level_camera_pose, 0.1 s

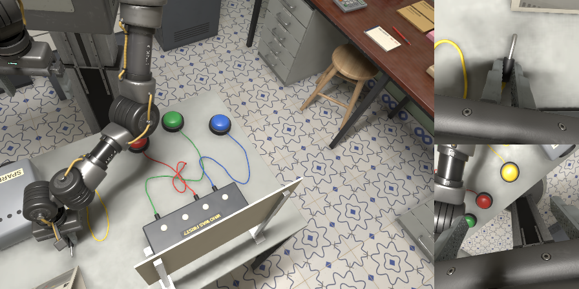R -336 552 443, 0 100 0, -100 0 -1, 110. L -343 940 223, 6 98 -20, -95 -1 -31, 13. Camera 965, 7 86 51, 100 -8 0
R416638361500600500400500499110 L414735306506598480405499469013

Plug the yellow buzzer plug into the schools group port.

L418726309506598480405499468000
